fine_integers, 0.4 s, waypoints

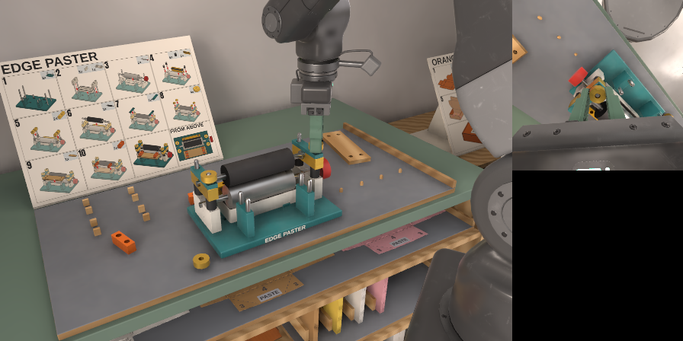R 407 -225 963, 0 0 -100, -32 95 0, 24. Base. Camera 122 483 1319, 44 -76 -48, -87 -49 -4
40687,-22507,96327,5141,-30962,12,2408,0,0,0

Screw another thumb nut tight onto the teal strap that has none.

40653,-22441,96293,5157,-30956,-12,3668,-38,-9,1
